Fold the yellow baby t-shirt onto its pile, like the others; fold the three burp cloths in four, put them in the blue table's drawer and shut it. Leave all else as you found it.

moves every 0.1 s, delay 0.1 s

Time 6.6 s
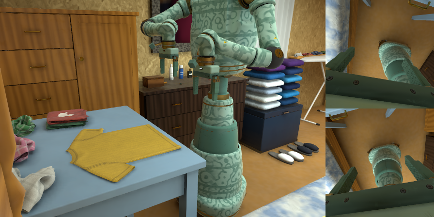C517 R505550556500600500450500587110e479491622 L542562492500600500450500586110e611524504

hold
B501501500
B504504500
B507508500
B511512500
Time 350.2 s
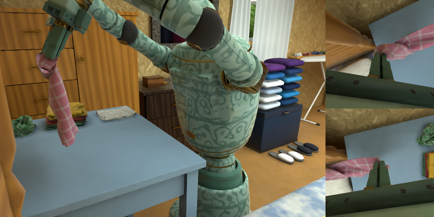C517 R411513432459588477450500587002e463498502 L436512388459588477514531594003e522497398

L501499501492517496500
L501499501492516496500
L501499501492516496500
L500499501492517495500
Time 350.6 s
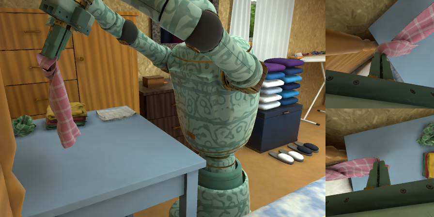C517 R411513432459588477450500587002e463498502 L436512389459588476537540584003e522499398

L500499500492517495500
L501500500492516495500
L501499501493516496500
L501499501493517496500
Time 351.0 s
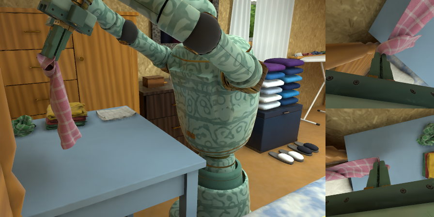C517 R411513432459588477450500587002e463498502 L436512388460588476556545569003e521500398

L501499501492517496500
L500499501492517495500
L500500500492516495500
L500500501492516496500
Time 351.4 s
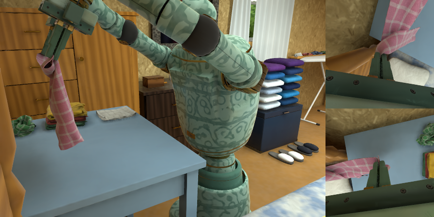C517 R411513432459588477450500587002e463498502 L436512389459588477574547548003e520501398

L501499501492517496500
L501499501492517495500
L501499501492517495500
L501499501492517496500
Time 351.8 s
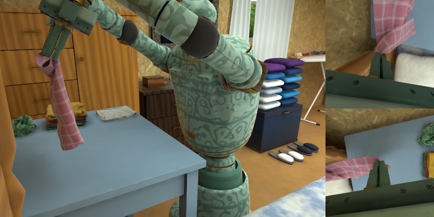C517 R411513432459588477450500587002e463498502 L436512389460588476586546523003e520502398

L501499500493516496500
L501499500493516495500
L500499501492517495500e501500501
L500499501492517496500
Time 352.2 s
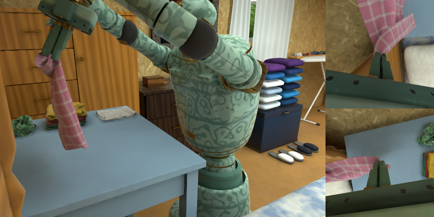C517 R411513432459588477450500587002e463498502 L436512389460588477591541497003e519503398

L501499500492517496500
L501500500492516495500
L501500501492517495500
L500499501493517496500
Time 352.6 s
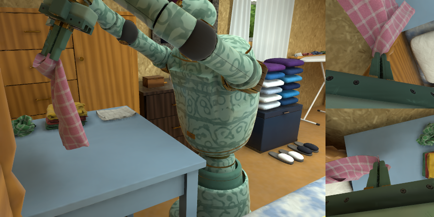C517 R411513432459588477450500587002e464498502 L436512389460588476589532467003e519504398

L501499500493516496500
L501500500492516496500
L501500500492517495500
L501500500492517495500
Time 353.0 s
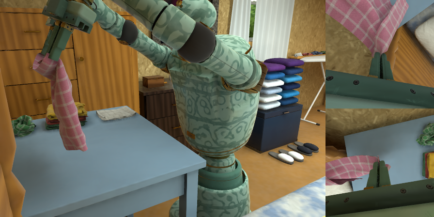C517 R411513432459588477450500587002e463498502 L436512388459588476580521443003e518505398

L501499500492517496500
L501500500492516496500
L501500500493516496500
L501500501493515496500
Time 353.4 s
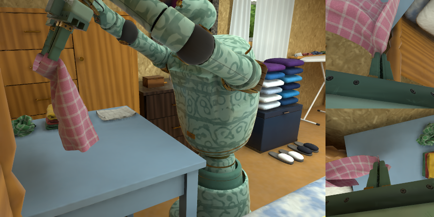C517 R411513432459588477450500587002e463498502 L437513388459588476567511426003e518506398

L501499500493514496500
L501499500495511497500
L501499501497508498500
L501499501498504499500
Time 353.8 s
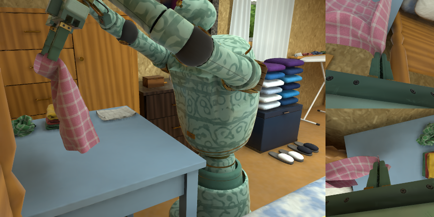C517 R411513432459588477450500587002e463498502 L437513388459588477551501414003e517507398

hold
hold
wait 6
L500500500499503499500
L500500500497507498500
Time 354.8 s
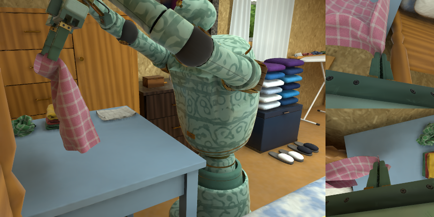C517 R411513432459588477450500587002e463498502 L437513388459588476550500413003e517507398

L501500500494512497500
R500499501 L501499500493515496500
L501499500493516496500
R500499502 L501500500493516496500
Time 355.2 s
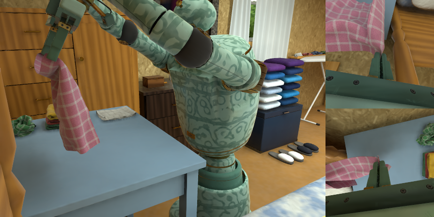C517 R411513432459588477450500587002e464498502 L437513388459588476534491406003e516508398

L501500500492517495500
R500499502 L501499500492517495500
L501499500492516496500
L501499500492516496500
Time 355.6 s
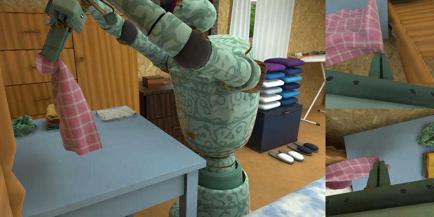C517 R411513432459588477450500587002e463498502 L437513388459588477509479403003e516509398

R501499501500499500500 L501499499492516495500
R500499502 L501499499493517495500
R500499502500500500500 L501499500493516496500
R500499501 L502500500492516496500
